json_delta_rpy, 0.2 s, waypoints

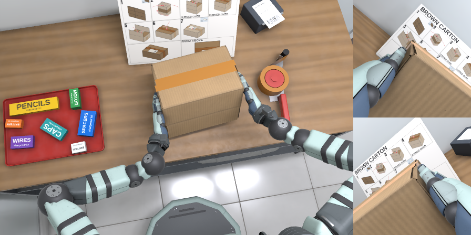R 547 -170 204, 34 93 -12, 90 -36 -25, 26, tips 46 88 62, 22 122 80, 3 130 83, -15 123 80. L 531 -2 196, 49 -86 -13, -82 -51 27, 25, tips 46 -88 62, 22 -121 81, 4 -129 84, -15 -122 81. Base. Camera 230 59 1222, 25 -5 -97, -18 -98 1

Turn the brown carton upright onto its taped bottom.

{"right": {"position": {"x": 1.9, "y": 6.3, "z": 12.4}, "rotation": {"roll": -0.6, "pitch": 7.3, "yaw": 1.5}, "grip": 0.14, "thumb": {"thumb_x": 1.0, "thumb_y": -1.0, "thumb_z": 1.0}, "index": {"index_x": 0.9, "index_y": -4.5, "index_z": 5.1}, "middle": {"middle_x": 0.2, "middle_y": -4.4, "middle_z": 5.1}, "ring": {"ring_x": 1.0, "ring_y": -4.0, "ring_z": 5.0}}, "left": {"position": {"x": 4.4, "y": -3.5, "z": 11.6}, "rotation": {"roll": -0.3, "pitch": 7.2, "yaw": -1.0}, "grip": 0.30, "thumb": {"thumb_x": 0.0, "thumb_y": 0.9, "thumb_z": 1.9}, "index": {"index_x": 0.1, "index_y": 1.5, "index_z": 1.6}, "middle": {"middle_x": 0.0, "middle_y": 1.8, "middle_z": 1.1}, "ring": {"ring_x": 0.3, "ring_y": 1.3, "ring_z": 0.8}}, "base": {"forward": -0.1, "left": -0.2, "turn_left": 0.0}}
